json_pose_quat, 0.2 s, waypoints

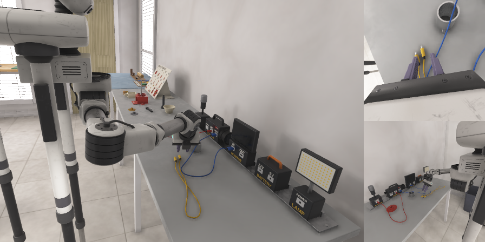R 601 -53 68, 14 53 -83, 97 -24 0, 31. Base. Camera 250 -881 540, 35 87 -35, 93 -35 7
{"arm": {"position": [0.601, -0.053, 0.068], "rotation": [0.176, -0.755, -0.589, -0.228], "gripper": 0.031}, "base": [0.000, 0.000, 0.000]}

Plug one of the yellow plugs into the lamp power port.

{"arm": {"position": [0.600, -0.051, 0.064], "rotation": [0.178, -0.752, -0.593, -0.227]}}
